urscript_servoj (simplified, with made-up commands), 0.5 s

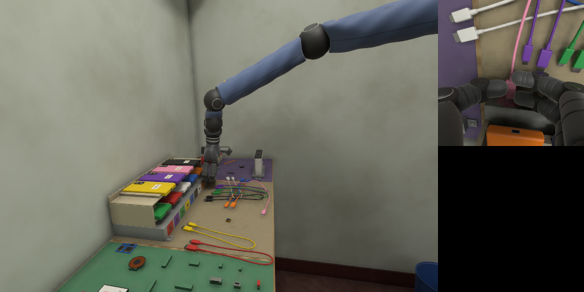R joints 92 23 -125 63 -56 10 27, 994 -273 826, 12 -4 -99, -30 95 -7, 6, tips 0 -16 159, 15 10 161, -15 15 161. Torso joints 772. Base. Camera 495 499 1200, 49 -84 -23, -87 -49 -5
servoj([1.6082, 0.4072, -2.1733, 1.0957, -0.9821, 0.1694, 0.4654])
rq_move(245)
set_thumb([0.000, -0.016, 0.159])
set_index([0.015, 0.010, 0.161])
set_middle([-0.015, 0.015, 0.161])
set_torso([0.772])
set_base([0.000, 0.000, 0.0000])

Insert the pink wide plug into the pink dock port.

servoj([1.6091, 0.3866, -2.1834, 1.0906, -0.9927, 0.1327, 0.4752])
rq_move(255)
set_thumb([0.000, 0.004, 0.145])
set_index([0.015, -0.003, 0.154])
set_middle([-0.015, -0.006, 0.148])
set_base([0.000, 0.000, -0.0001])
